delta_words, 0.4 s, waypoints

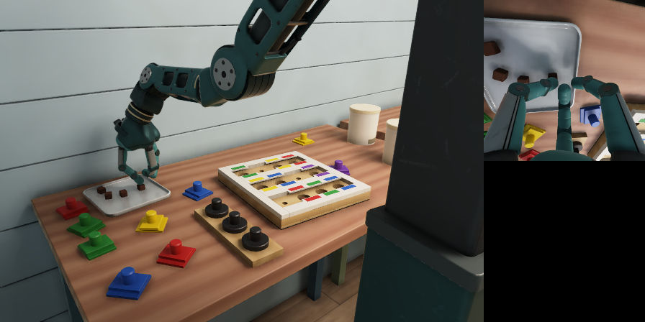R -233 375 828, 9 99 10, 97 -11 23, 18, tips 0 -20 153, 18 11 153, 9 -5 135. Base. Camera 411, 0 37 93, 100 0 0

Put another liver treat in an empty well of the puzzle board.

R left 8 up 2 near 7 tipnear 3 tipleft 3 open 2t500497500i500500500m500500500 B500500500
